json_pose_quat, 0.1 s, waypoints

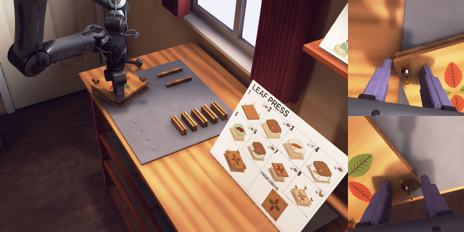R 254 -83 66, 0 0 -100, -4 -100 0, 46. L 317 97 64, 0 0 -100, -4 -100 0, 46. Base. Camera -77 -1310 1024, 32 69 -65, 91 -42 1
{"right": {"position": [0.254, -0.083, 0.066], "rotation": [0.001, 1.000, -0.020, 0.000], "gripper": 0.046}, "left": {"position": [0.317, 0.097, 0.064], "rotation": [0.000, 1.000, -0.018, 0.001], "gripper": 0.046}, "base": [0.000, 0.000, 0.000]}

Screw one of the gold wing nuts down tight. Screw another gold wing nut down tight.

{"right": {"rotation": [0.001, 1.000, -0.015, 0.000]}, "left": {"position": [0.318, 0.097, 0.065], "rotation": [-0.001, 1.000, -0.017, 0.000]}}
